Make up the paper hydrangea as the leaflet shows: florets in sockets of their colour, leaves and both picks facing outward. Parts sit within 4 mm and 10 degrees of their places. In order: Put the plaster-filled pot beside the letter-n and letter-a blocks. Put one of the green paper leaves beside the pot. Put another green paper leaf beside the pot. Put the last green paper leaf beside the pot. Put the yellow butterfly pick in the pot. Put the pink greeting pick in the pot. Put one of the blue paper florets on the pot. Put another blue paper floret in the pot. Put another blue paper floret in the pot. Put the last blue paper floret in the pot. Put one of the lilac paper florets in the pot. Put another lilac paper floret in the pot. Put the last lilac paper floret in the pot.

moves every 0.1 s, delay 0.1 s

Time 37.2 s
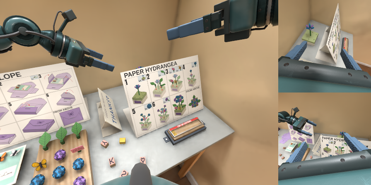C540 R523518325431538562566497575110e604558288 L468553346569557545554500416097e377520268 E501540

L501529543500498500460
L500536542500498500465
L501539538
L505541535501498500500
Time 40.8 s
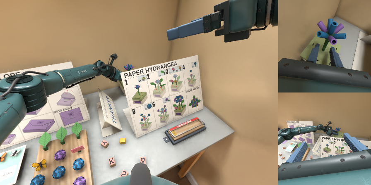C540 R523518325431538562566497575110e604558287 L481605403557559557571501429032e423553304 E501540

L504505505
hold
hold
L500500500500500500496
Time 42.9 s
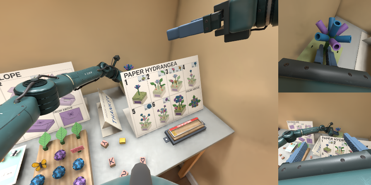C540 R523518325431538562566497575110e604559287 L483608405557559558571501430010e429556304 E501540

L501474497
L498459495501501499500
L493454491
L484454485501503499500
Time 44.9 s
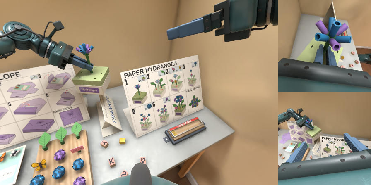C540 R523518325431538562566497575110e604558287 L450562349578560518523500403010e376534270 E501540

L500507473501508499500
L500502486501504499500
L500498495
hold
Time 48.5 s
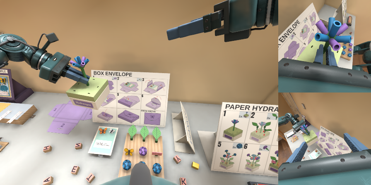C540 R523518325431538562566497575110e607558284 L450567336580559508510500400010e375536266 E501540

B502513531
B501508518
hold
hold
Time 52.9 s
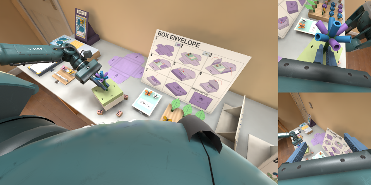C554 R558512311458538583589497546110e620552247 L460611327569559458448500414010e383542296 E522554

L500496499
L501495499
hold
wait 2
L499500499
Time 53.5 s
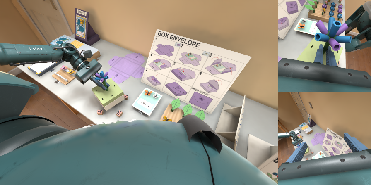C554 R558512311458538583589497546110e620552247 L460610327569559458448500415010e383542296 E522554

L499504498e502498504
L499509498
L500511500
L499511499
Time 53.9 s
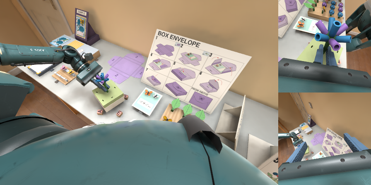C554 R558511311458538583589497546110e620552247 L460614326569559458448500415010e384542297 E522554

L499509500
L499506500
L500504500
L500501500
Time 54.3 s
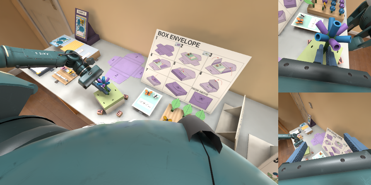C554 R558511311458538583589497546110e620552247 L460619326569559458448499414010e385543299 E522554

hold
hold
L500502499501500501534
hold
L500502499500500500500
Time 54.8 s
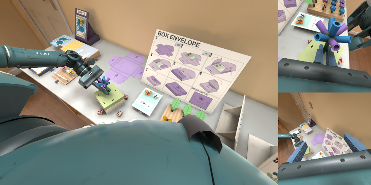C554 R558511311458538583589497546110e620552247 L460619327569559458448499414012e386544299 E522554

hold
hold
hold
L498498501
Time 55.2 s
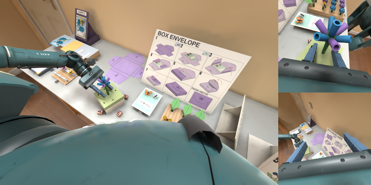C554 R558512311458538583589497546110e620552247 L460620327569559458448499414044e386544300 E522554

L490492505
L482484511
L477476515501501500500
L477470516501503500500
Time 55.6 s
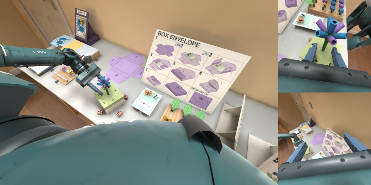C554 R558511311458538583589497546110e620552247 L456616329569559458448499414044e384543298 E522554

L485464513502506500500
L497460508503509501500
L513461501504513501500
L527464495505515502496
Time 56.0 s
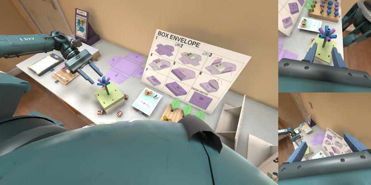C554 R558511311458538583589497546110e620552247 L450601335565561454441502419044e383540296 E522554

L536469490506516502500
L539472487506516501496e515491521
L541474486506516501500
L542474487506517501496
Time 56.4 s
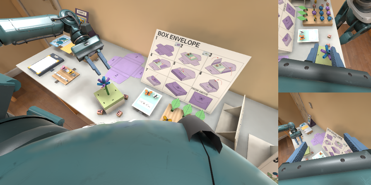C554 R558511311458538583589497546110e620552247 L463587331552567446424506435036e388537303 E522554

L543477487506517501500
L543481486506517501496
L543487486506517501500e538488526
L544492487506517501496
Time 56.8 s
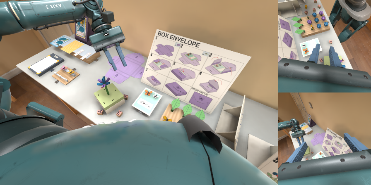C554 R558512311458538583589497546110e620552247 L482578326536573441410510457028e400533315 E522554

L544497488506516501500
L544502488506516501500
L543509488507516501500
L543514488507517501500e553497513
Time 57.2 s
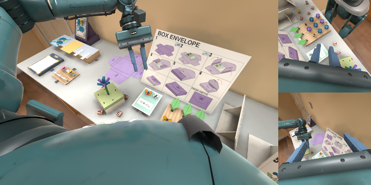C554 R558511311459538583589497546110e620552247 L501576321519579441402511483024e420529325 E522554

L543520489506517501500
L543524490506516501500
L541528490506515501500
L539531490507515501500
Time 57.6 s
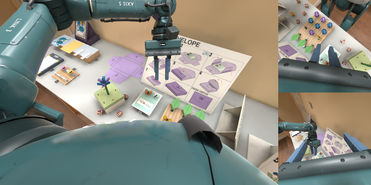C554 R558511311459538583589497546110e620552248 L520584316503584446401509509024e444530330 E522554

L539532490506515501500
L539532491506515501500
L539533491506515501500e555513482
L538534491506514501500e554512477
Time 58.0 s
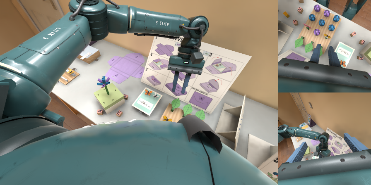C554 R558511311459538583589497546110e620552248 L537597312489588455406505533024e469536327 E522554

L534536491506513501500
L529537490505511500500
L516532491503507500500
L504524494502503500500
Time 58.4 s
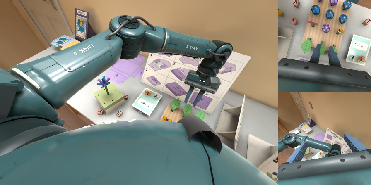C554 R558512311458538583589497546110e620552247 L552612307480591465414501551024e491543316 E522554

L499514498
hold
hold
hold
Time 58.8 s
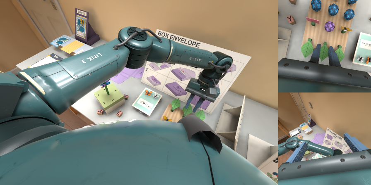C554 R558512311458538583589497546110e620552247 L553619305479592467416500553024e493547314 E522554

hold
L500500500
hold
L500501500
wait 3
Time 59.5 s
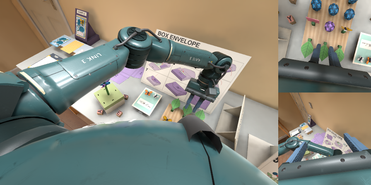C554 R558512311458538583589497546110e620552247 L553619306479592467415500553024e493547314 E522554

L497508499500501500497
L494516497501502500500
L493519496
L495517495
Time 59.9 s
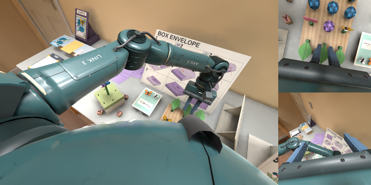C554 R558512311458538583589497546110e620552247 L551624305478592468416499555021e492548314 E522554

L496516495
L497514496
L497512496
L498510496
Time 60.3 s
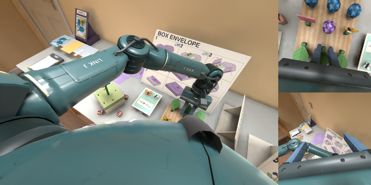C554 R558512311458538583589497546110e620552247 L550630303478592468416499555021e491552314 E522554

L499506498
hold
hold
L500499500500500500497
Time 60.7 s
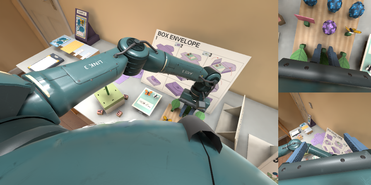C554 R558512311458538583589497546110e620552247 L549632302478592468416499555021e491554313 E522554

hold
L500500500500500500497
hold
L500500500500500500497
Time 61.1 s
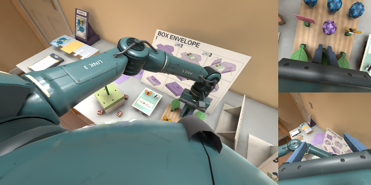C554 R558512311458538583589497546110e620552247 L549632302478592468416499555015e491553314 E522554

hold
L499500500500500500497
hold
hold
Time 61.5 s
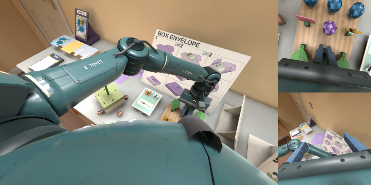C554 R558512311458538583589497546110e620552247 L549632302478592468416500555012e491553314 E522554

hold
L500490500
L500479500
L499473500
L497473501500501500500
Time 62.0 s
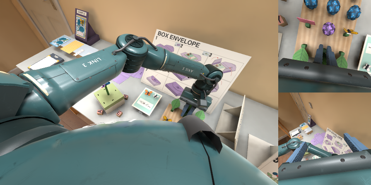C554 R558512311458538583589497546110e620552247 L549628302478592468416499555011e490551315 E522554

L486475506500503500500
L472478512500504500500
L461483517500505499500
L457487519501507499500e461483519
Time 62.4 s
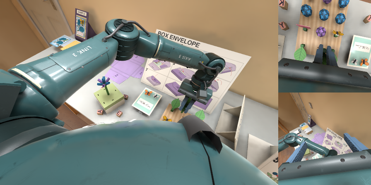C554 R558512311458538583589497546110e620552247 L543617304477592469418499558011e483544321 E522554

L455489519501507499500e460483517
L454489519501507499500
L453491519500506500500
L454491521500506500500
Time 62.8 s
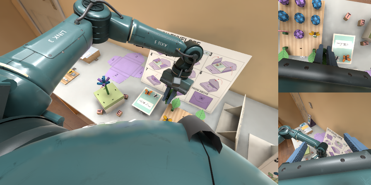C554 R558511311458538583589497546110e620551248 L523611312477593473424500566011e464536328 E522554

L454495520500506500500
L454496520501505500500e459492502
L454499519501504500500e458490499
L453501520501504500500
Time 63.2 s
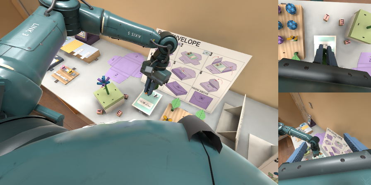C554 R558511311458538583589497546110e620552248 L503609321475594475430500572011e445533330 E522554

L453503520500504500500
L454504520500503500500
L454505519501503500500
L457504518501503500500
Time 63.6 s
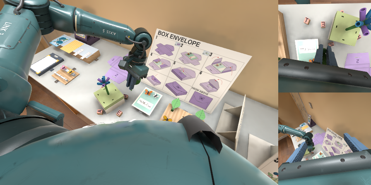C554 R558511311458538583589497546110e620551248 L483610329475594477434501575011e427531327 E522554

L466503515e474499491
L477502510500502500500e485496494
L489502505e493497497
L496501502e498499499
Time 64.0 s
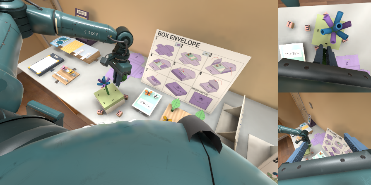C554 R558512311458538583589497546110e620552247 L468612335474594478437501578011e416532323 E522554

Le500501500
hold
hold
L498503498
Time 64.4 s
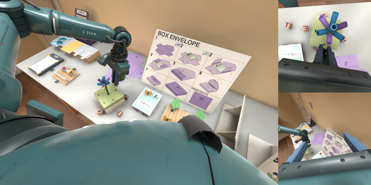C554 R558511311458538583589497546110e620552247 L467612336474594478437501578011e415532323 E522554

L495507496500500501500
L494508495
L495506497
L497505498
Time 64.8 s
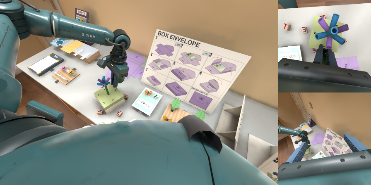C554 R558511311458538583589497546110e620552247 L465614335473594478437500578011e414532323 E522554

L499504499
L500503500
hold
L500500500
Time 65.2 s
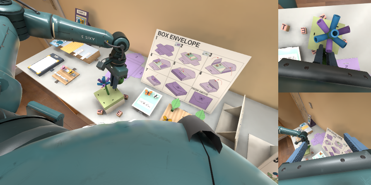C554 R558511311458538583589497546110e620552247 L465616334473594478437500578011e414533323 E522554

hold
L500500500
L500503500
L500506500
L499510500
L500513500
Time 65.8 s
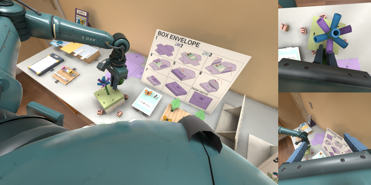C554 R558511311458538583589497546110e620552247 L465617334473594478437500578011e414534323 E522554

L500512500
L500508500
L500504500
hold
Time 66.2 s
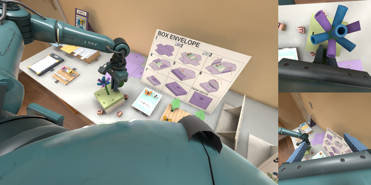C554 R558511311458538583589497546110e620552247 L464622334473594478437500578011e415536323 E522554

hold
hold
L500500500500500500513
hold
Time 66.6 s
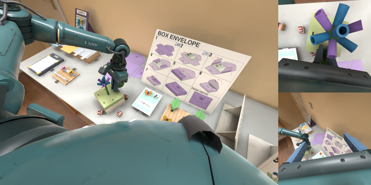C554 R558511311458538583589497546110e620552247 L464622334473594478437500578012e415536323 E522554

hold
hold
L502495502
L506485504
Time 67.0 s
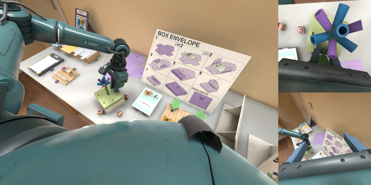C554 R558511311458538583589497546110e620552247 L464622334473594478437500578024e415536323 E522554

L515478502500499500500
L527477497499496501500
L536478491499494501500
L543480488499492501500e531490509
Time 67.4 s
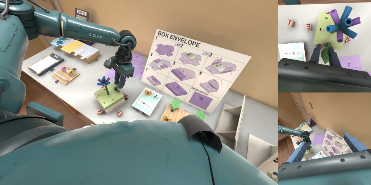C554 R558511311458538583589497546110e620552247 L473613334473594477434500575024e419533325 E522554

L546483486499492501500
L547485485499492501500
L548489484498492501500
L548495484498493500500
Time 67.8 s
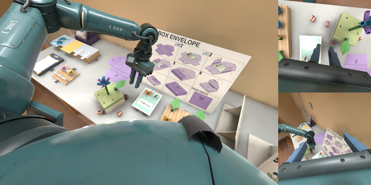C554 R558511311458538583589497546110e620552247 L493606328475593473426500567024e434531329 E522554

L549502484499493500500
L549508485499494500500e546508499
L547513486499495500500e544509496
L545518486500496500500
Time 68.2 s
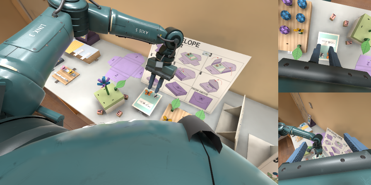C554 R558511311458538583589497546110e620552247 L514607322477592469420500560024e453533330 E522554

L545521487500496500500
L544522487500496500500
L537520488500497500500
L527515492
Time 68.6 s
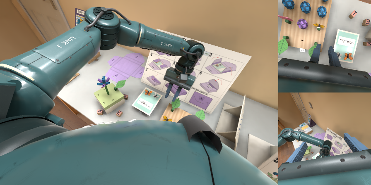C554 R558511311459538583589497546110e620552247 L534616316478592467416500555024e472540325 E522554

L516509496500499499500
hold
L501501500
hold
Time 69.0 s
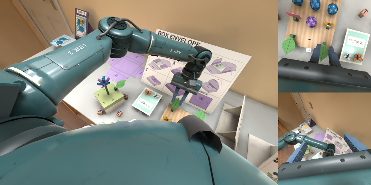C554 R558511311458538583589497546110e620552248 L539619314479592467416500554024e480544322 E522554

hold
L498508498500501501497
L496516496501501501500
L496518494501501501497
L497516495
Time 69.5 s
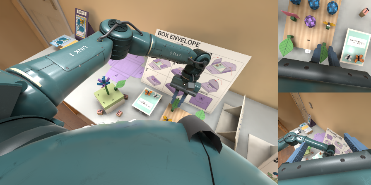C554 R558511311458538583589497546110e620552248 L539623313478592467416499554021e480546322 E522554

L497515495
L496514495
L496512496
L497510497
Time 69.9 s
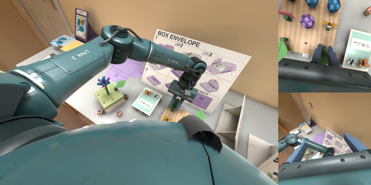C554 R558511311458538583589497546110e620552247 L537629311477592468416499555019e480550321 E522554

L499506498
hold
hold
L500499500500500500497
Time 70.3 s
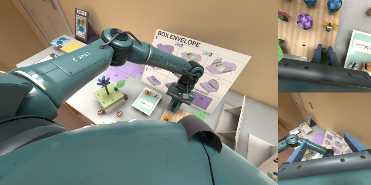C554 R558511311458538583589497546110e620552247 L536632310477592468416499555019e480551321 E522554

hold
L500500500500500500497
hold
L500500500500500500497
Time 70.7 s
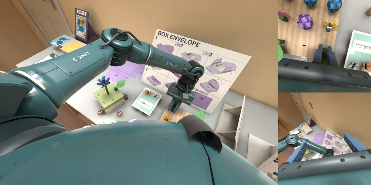C554 R558511311458538583589497546110e620552248 L536632310477592468416499555014e480551321 E522554

hold
L500500501500500500497
hold
hold
